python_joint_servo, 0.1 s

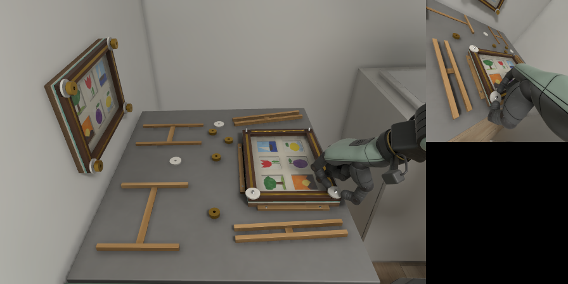R joints -32 -5 127 -29 -95 41, 471 142 811, 2 -1 -100, 95 -32 2, 13, tips 22 34 129, 24 77 130, 8 54 76, -13 51 67. Torso joints 583. Base. Camera 416 686 1306, 47 -66 -58, -83 -55 -4
arm.servo_j([-0.557, -0.086, 2.221, -0.499, -1.661, 0.711])
arm.gripper.move(0.013)
arm.move_thumb(0.022, 0.034, 0.129)
arm.move_index(0.024, 0.077, 0.130)
arm.move_middle(0.008, 0.054, 0.076)
arm.move_ring(-0.013, 0.051, 0.067)
torso.move(0.583)
base.move(0.000, 0.000, 0.000)

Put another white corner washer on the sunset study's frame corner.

arm.servo_j([-0.559, -0.088, 2.218, -0.500, -1.657, 0.714])
arm.gripper.move(0.000)
arm.move_thumb(0.022, 0.037, 0.127)
arm.move_index(0.025, 0.071, 0.128)
arm.move_middle(0.008, 0.055, 0.076)
arm.move_ring(-0.013, 0.051, 0.068)
